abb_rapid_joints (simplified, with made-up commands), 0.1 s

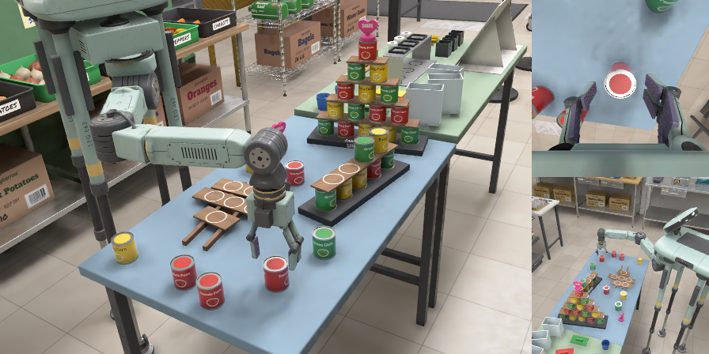R joints 32 94 -89 71 -87 92 -86, 851 35 80, 0 0 -100, 82 57 0, 76. Torso joints 607. Base. Camera 1637 -418 769, -76 43 -48, 53 84 -8
MoveAbsJ [32.2,93.9,-89.1,70.8,-86.6,92.4,-86.3], v10, fine, tool0;
g_MoveTo 76.4;
Set_torso [606.6];
Set_base [0.0,0.0,0.0];

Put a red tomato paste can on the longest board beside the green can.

MoveAbsJ [32.5,92.4,-90.2,71.2,-87.6,90.8,-86.1], v150, fine, tool0;
Set_base [-0.1,0.0,0.0];
